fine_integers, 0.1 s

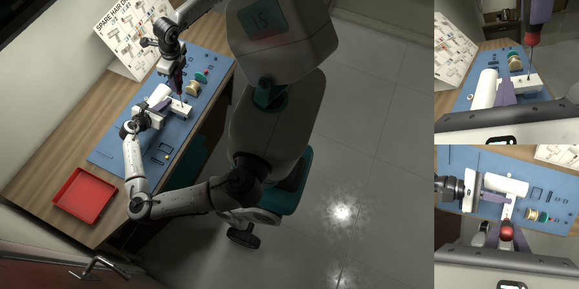R 424 -76 222, 0 0 -100, 3 -100 0, 29. L 484 -74 84, -6 -89 -44, -100 7 0, 0. Base. Camera 21 482 1091, 17 -40 -90, -92 -39 0
42420,-7648,22191,31371,400,66,2891,48424,-7373,8398,14776,-15832,9172,0,0,0,0

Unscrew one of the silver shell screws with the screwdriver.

42343,-7601,21891,30293,8390,-33,19,48394,-7298,8133,14829,-15896,9104,0,0,0,2
